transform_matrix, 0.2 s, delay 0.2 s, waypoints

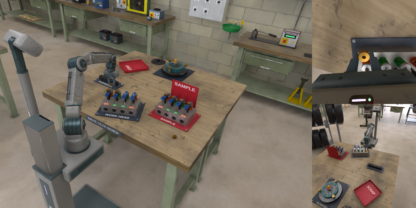R 615 185 1124, -1 -1 -100, 46 -89 0, 28. Base. Camera -642 -957 2050, 73 41 -55, 53 -85 6
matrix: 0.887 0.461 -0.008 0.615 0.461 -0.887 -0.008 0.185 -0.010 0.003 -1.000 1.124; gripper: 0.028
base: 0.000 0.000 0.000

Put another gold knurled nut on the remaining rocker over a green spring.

matrix: 0.902 0.431 -0.005 0.591 0.431 -0.902 -0.005 0.092 -0.007 0.002 -1.000 1.158; gripper: 0.017
